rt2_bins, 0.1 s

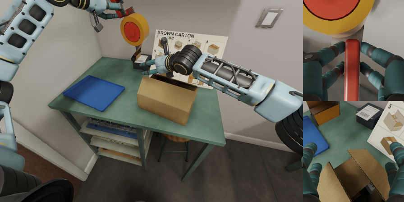R 625 171 216, 59 62 -51, 72 -69 0, 109, tips 19 -62 131, 19 63 131, -19 62 131, -19 -63 131. L 646 329 417, 90 -30 -31, 15 90 -42, 15, tips 18 14 130, 19 -17 131, -19 -17 131, -19 14 130. Base. Head 18 46. Camera 132 28 511, 66 22 -72, 31 -95 0

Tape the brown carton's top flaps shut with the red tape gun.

0 128 128 128 128 128 128 6 128 128 128 128 128 128 128 128 128 128 128 128 128 128 128 128 128 128 255 128 128 128 128 128 128 128 128 128 128 128 128 128 128 128 128 128
